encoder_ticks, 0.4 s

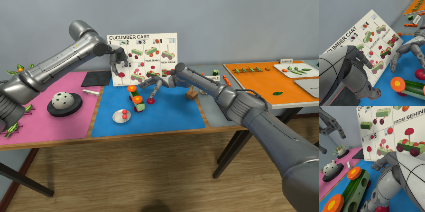R joints 62 28 -51 57 121 -44 8, 772 13 52, -36 82 -45, 92 38 -3, 104, tips 9 -10 133, 24 110 136, 7 112 135, -11 113 131. L joints 68 42 -48 88 63 -65 26, 793 121 185, 4 -10 -99, -87 49 -9, 39, tips 12 -13 134, 16 -89 136, 7 -47 80, -11 -43 71. Torso joints 677. Base. Camera 139 -7 556, 71 -7 -71, -9 -100 0
2749,2372,1466,2697,3423,1552,2142,104,9,-10,133,24,110,136,7,112,135,-11,113,131,2817,2531,1497,3047,2767,1308,2344,39,12,-13,134,16,-89,136,7,-47,80,-11,-43,71,677,0,0,2048

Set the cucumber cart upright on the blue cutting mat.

2742,2355,1456,2711,3410,1585,2157,104,9,-10,133,24,112,136,7,112,135,-12,113,131,2816,2532,1497,3047,2767,1308,2344,39,12,-13,134,16,-89,136,7,-47,79,-11,-43,71,677,0,0,2048
